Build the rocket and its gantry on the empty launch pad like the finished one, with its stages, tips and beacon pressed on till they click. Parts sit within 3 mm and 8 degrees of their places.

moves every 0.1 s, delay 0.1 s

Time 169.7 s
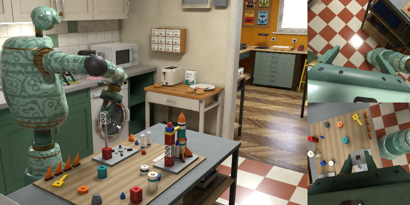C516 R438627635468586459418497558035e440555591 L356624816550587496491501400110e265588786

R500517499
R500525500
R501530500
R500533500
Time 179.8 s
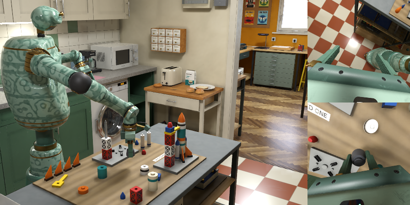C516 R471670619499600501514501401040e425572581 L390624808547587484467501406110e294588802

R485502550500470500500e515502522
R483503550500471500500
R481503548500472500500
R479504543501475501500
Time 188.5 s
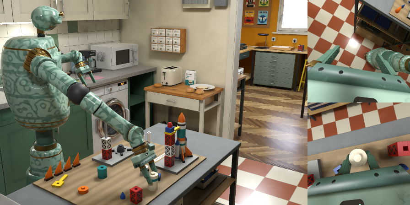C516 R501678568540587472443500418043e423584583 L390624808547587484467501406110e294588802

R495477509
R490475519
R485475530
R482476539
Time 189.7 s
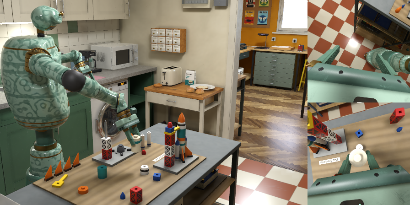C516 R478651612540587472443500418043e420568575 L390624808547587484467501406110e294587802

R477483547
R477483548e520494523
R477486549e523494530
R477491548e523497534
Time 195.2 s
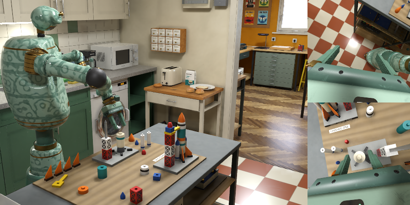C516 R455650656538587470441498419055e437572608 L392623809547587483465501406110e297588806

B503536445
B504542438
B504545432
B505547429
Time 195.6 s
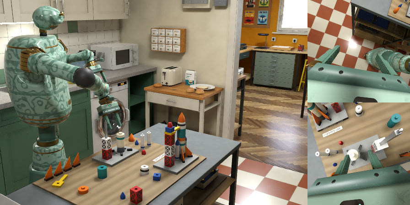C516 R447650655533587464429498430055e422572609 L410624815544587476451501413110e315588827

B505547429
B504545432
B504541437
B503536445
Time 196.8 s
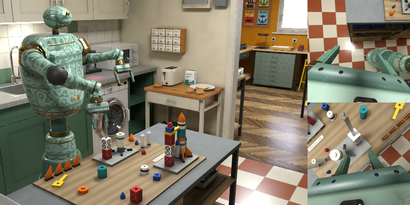C516 R429649654518588455408498460055e389571620 L452624818532587462423501437110e368588863

R479495475506513502500
R471499464509518503500
R466502458512522502469
R464505455512524501500
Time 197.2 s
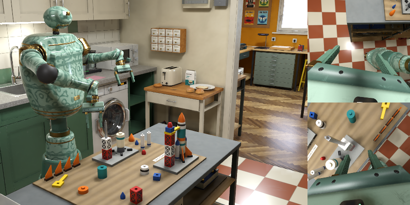C516 R421647644507592461402498479055e378568612 L453624818532587462423501437110e368588863

R463509456512524501500
R464513456512524500500
R466516456512524498500
R467519458512523497500
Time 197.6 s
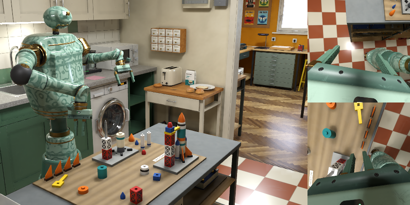C516 R406650625495597478401498515024e353567602 L453624818532587462423501437110e368588863

R469522460511522497500
R473521464509520496500
R478520470507517496500
R483519477505512497500
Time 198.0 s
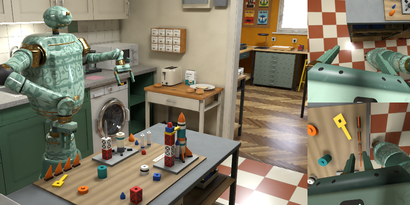C516 R394659608495600496411498546024e335567600 L453624818532587462423501437110e368588863

R488517484503508498500
R494514492501504499500
R498511498500502499500
R500507501
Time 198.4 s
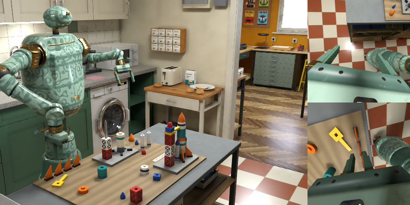C516 R388667600498600502419498558024e332568601 L453624818532587462423501437110e368588863

hold
hold
R500499500
R500500500
R499504502500499500500
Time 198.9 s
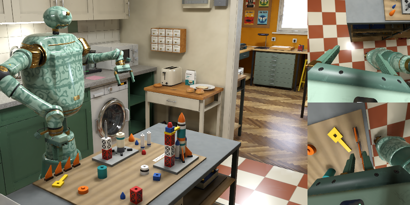C516 R388668601499600502419498559024e332569601 L453624818532587462423501437110e368588863

R499510503
R499518502
R499524501
R500522501
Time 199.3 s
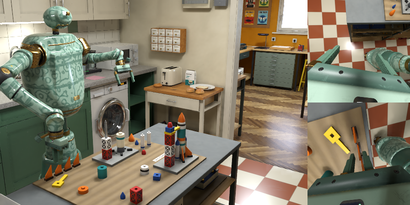C516 R388674601499600502419498558024e334571601 L453624818532587462423501437110e368588863

R500515500e509506501
R500508500e507501500
R500503500
hold
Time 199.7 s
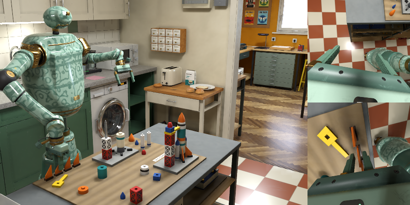C516 R388680602499600502419498558024e338573601 L453624818532587462423501437110e368588863

hold
R500499500500500500476
hold
hold
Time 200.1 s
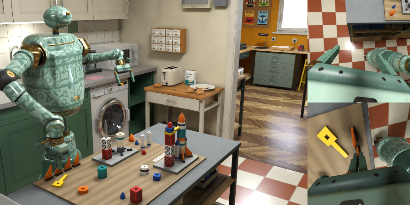C516 R388680602499600502419498558004e338573601 L453624818532587462423501437110e368588863

R500500500
R500499500
R500493500
R501486500
R504483500500499500500
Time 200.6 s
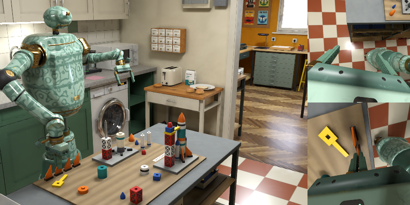C516 R388678601499600502419498558004e338573601 L453624818532587462423501437110e368588863

R509482499500498500500
R521483498501495500500
R533484499502492499500
R543483500502490499500
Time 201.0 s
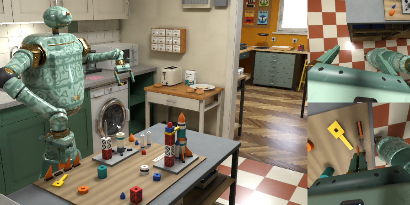C516 R395671601499600503415498553004e338571601 L453624818532587462423501437110e368588863

R547482502501489499500
R548481506501488499500
R546482509502488499500
R545482513502488499500
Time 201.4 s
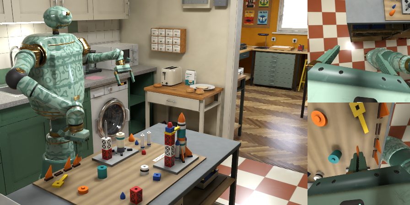C516 R415664603500600505407498538004e351572602 L453624818532587462423501437110e368588863

R544482517502487499500
R542482521502487499500e535496511
R539482525502487499500
R537482529502488499500
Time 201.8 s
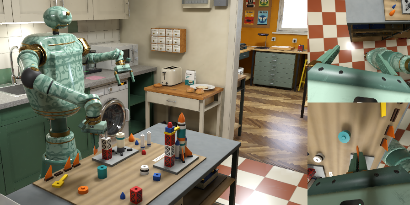C516 R434656611500600509402498519004e366572606 L453624818532587462423501437110e368588863

R534482533502488499500
R531483536502488499500
R528486538502488500500
R526495541502488500500
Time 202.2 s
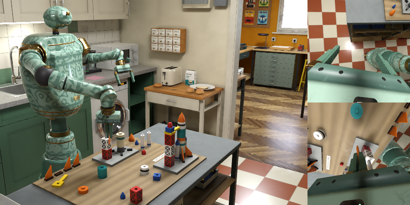C516 R448649625499599512400499501004e379570613 L453624818532587462423501437110e368588863

R523505542502488500500e529505523
R518520536502491500500
R512532527501494499500
R505539516501496499500
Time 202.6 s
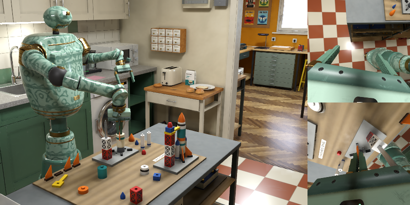C516 R457654642496599515401498485004e391573623 L453624818532587462423501437110e368587863

R501539507
R499533507500500500500
R498525510
R498516509
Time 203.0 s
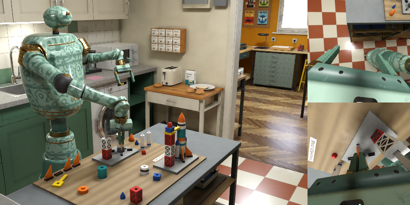C516 R458669647496599516402499483004e394583630 L453624818532587462423501437110e368587863

R498510507
R499505504
hold
hold
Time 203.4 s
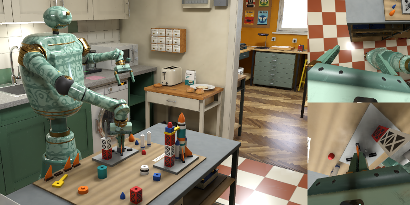C516 R457673649496599515401499483004e395586633 L453624818532587462423501437110e368587863

hold
R498500501
R498502503
R498503503
R499503501
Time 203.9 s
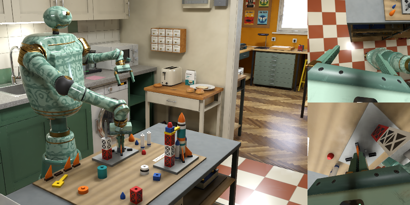C516 R457673650496599515401499483004e395586632 L453624818532587462423501437110e368587863

R500502500
R501501501
R502500501
hold
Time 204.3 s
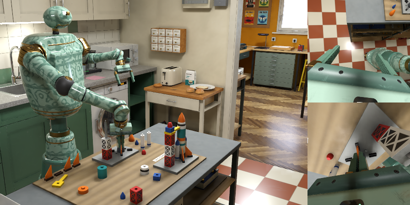C516 R457674650496599515401499483004e395587633 L453624818532587462423501437110e368587863

hold
R501500500
R500501500
R499502500
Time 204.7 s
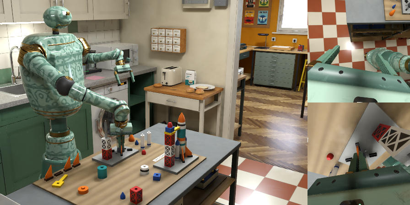C516 R457674650496599515401499483004e395587634 L453624818532587462423501437110e368587863

R499502500
hold
hold
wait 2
R500502501496500499500
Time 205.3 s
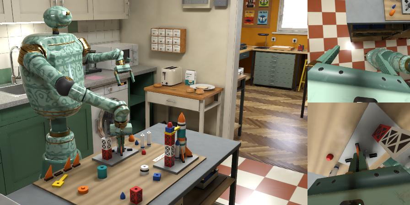C516 R457675650496599515401499483004e395587634 L453624818532587462423501437110e368587863

R499504502492500498500e503494499
R499504502491500498500
R499503502492500499511
hold
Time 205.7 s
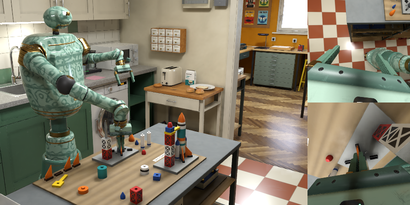C516 R457677651499600504401499483005e396586634 L453624818532587462423501437110e368588863

hold
R500500499
R500499499
R500493497
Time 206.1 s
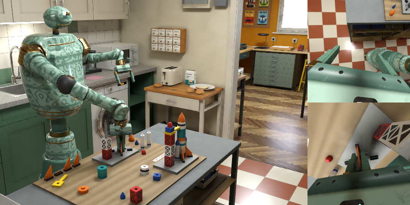C516 R456677651499600502401499483015e397586634 L453624818532587462423501437110e368588863

R501484493
R501474493
R500466494
R500461496
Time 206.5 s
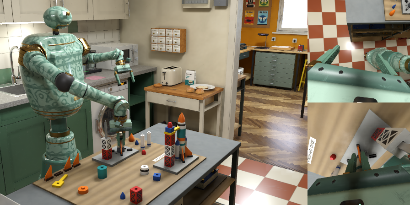C516 R457669649499600502401499483015e396582631 L453624818532587462423501437110e368588863

R500459499
R500464501
R499471500e499480494
R499479500
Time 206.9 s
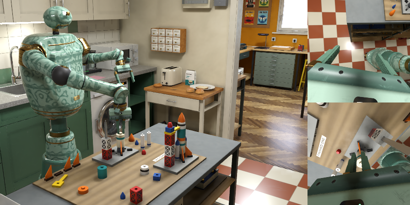C516 R457653648499600502401499483015e394573625 L453624818532587462423501437110e368588863

R500486500
hold
R500498500
hold
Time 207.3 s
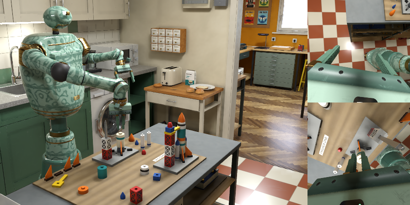C516 R457648648499600502401499483015e394568624 L453624818532587462423501437110e368587863

hold
B502501497
B507503487
B514505474
B520507462
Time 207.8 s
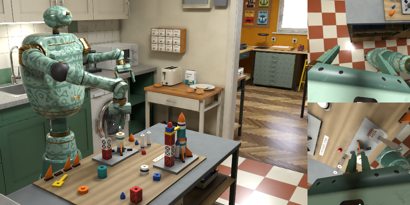C516 R457648647499600502401499484015e393568624 L455624817532587461422501438110e371587863

B524509454
B527510450
B526510451
B523509457
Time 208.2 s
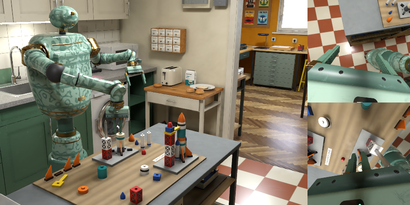C516 R455648633499600502400499497015e389568619 L475624802526587458414501449110e398587858

B518507466
R498499500499500500500 B512504478
hold
hold
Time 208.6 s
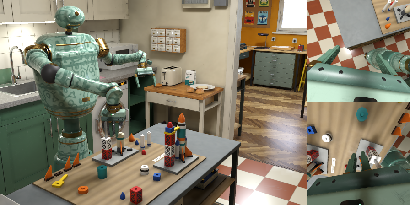C516 R452648622499600502400499508015e385568615 L490624788521587455409501458110e419587853

hold
hold
hold
hold
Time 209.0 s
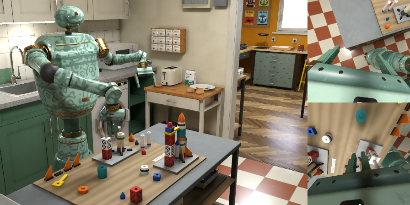C516 R451648622499600501400499508015e385568615 L490624788521587455409501458110e419587853

hold
R499498500
R497495499500501500500
R492492497500502500500
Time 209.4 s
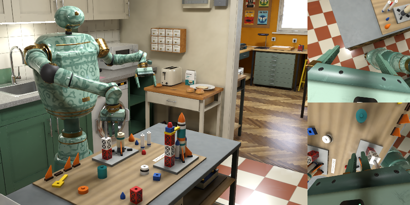C516 R452648622499600501400499508015e385568615 L490624788521587455409501458110e419587853

R481493492500504500500
R469496487500506500500
R460498483500508500500
R454500480500510500509
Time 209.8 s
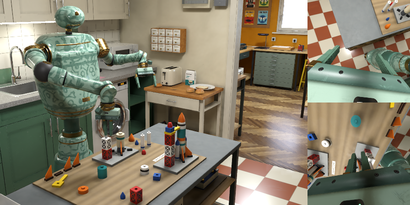C516 R444645619499600501401499514015e377565611 L490624788521587455409501458110e419587853

R451504479501511500500
R451507479501510501500
R452509479500510501500
R452511479500510501500e459499496
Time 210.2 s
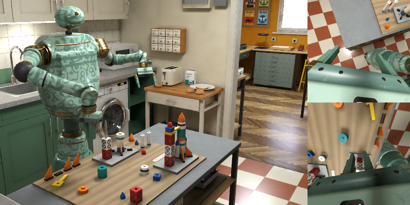C516 R424646610499600502404499529024e357564605 L490624788521587455409501458110e419587853

R452514480500510500500e459501499
R453517480500510500500e462502501
R454519480500510500500
R456520480500510500500
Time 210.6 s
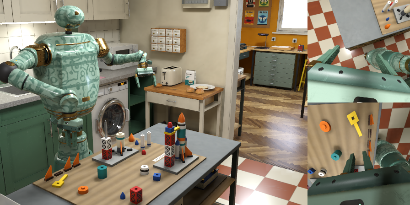C516 R403652601499600502410499543024e339565604 L490624788522587455409501458110e419587853

R459521483500509501500
R464520485500508501500
R472518488500506500500
R480517491500504500500
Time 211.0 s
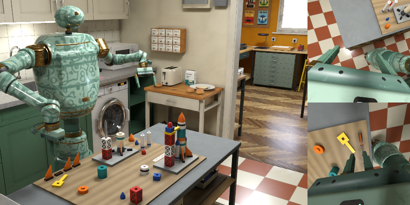C516 R386661593499600502417498555024e327567605 L490624788521587455409501458110e419587853

R490515496
R497511499
R501506500
hold
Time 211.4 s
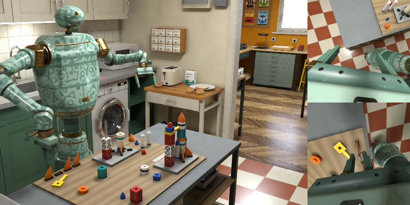C516 R380668591499600502419498558024e326569606 L490624788521587455409501458110e419587853

hold
hold
R500504500
R500510500
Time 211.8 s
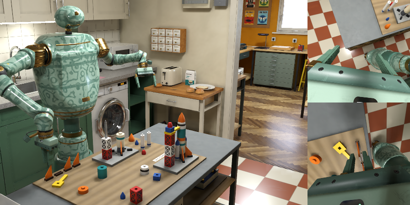C516 R381668591499600502419498558024e326569606 L490624788521587455409501458110e419587853

R500519500
R500524500
R500522500
R500515500
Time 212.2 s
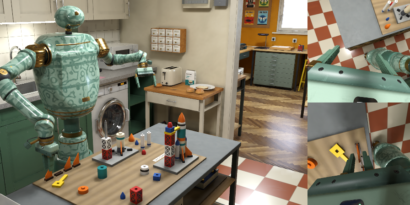C516 R380677591499600502419498558024e330572606 L490624788521587455409501458110e419587853

R500508500
R500503500499500500476
hold
hold
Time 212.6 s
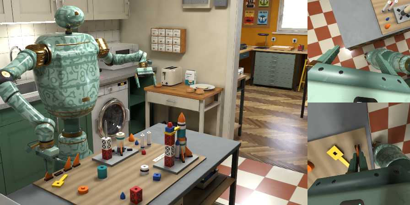C516 R381680591499600501419498558004e332575606 L490624788521587455409501458110e419587853

hold
R499499500
R500493500
R500487500
R503483500500499500500
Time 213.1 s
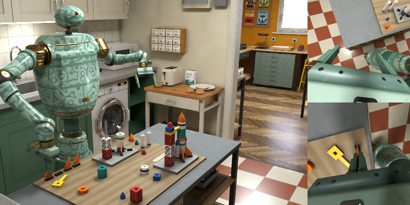C516 R381679591499600501419498558004e331574606 L490624788521587455409501458110e419587853

R508482501501496500500
R520484501501491499500e510494497
R532487502501485499500
R543486503501480500500
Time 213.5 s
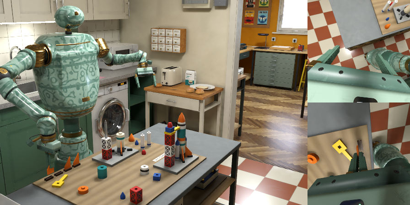C516 R385672591500600502415499552004e331571605 L490624788522587455409501458110e419587853

R549485506501476500500
R552485508501473499500
R552485511501472499500
R551485514501472500500
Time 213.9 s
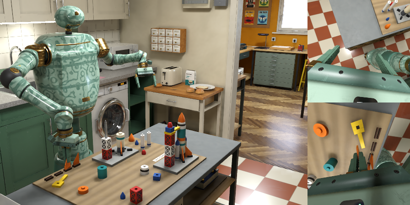C516 R405666593500600504402499520004e346572605 L490624788521587455409501458110e419587853

R550485517502472500500
R547485521502471500500e542499508
R545486524501471500500
R543488527501471500500
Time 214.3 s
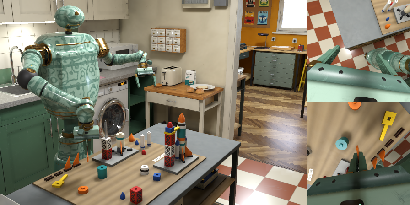C516 R427660601498600507403500477004e364572607 L490624788521587455409501458110e419587853

R542489529502470500500
R539489532502470501500
R536490536501470501500
R534490539500471501500
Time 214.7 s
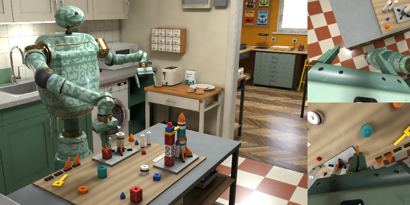C516 R445655613494600508423501436004e381574614 L490624788521587455409501458110e419587853

R531490541501471501500e534498523
R528490543501471501500e532496524
R526490545501471501500
R523490547500472501500
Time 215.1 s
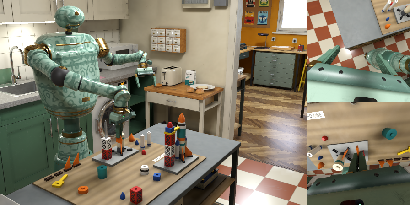C516 R458651631490599506458501409004e395573624 L490624788521587455409501458110e419587853

R520492547500474501500
R516497544500477502500
R513506539501480502500
R509521530500485501500
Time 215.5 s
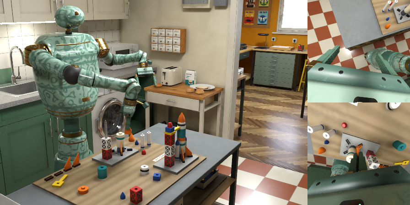C516 R467648651487599502496501400004e406574637 L490624788521587455409501458110e419587853

R506535521500489500500
R503539514500492499500
R501537509500495499500
R496530504e501514512
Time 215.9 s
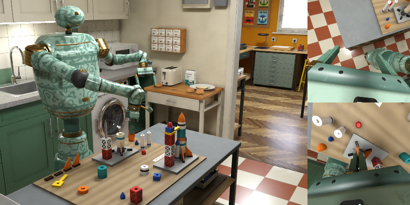C516 R470661662486599500515502401004e411582649 L490624788521587455409501458110e419587853

R491523500
R489516498500500500500
R491510498
R495504499
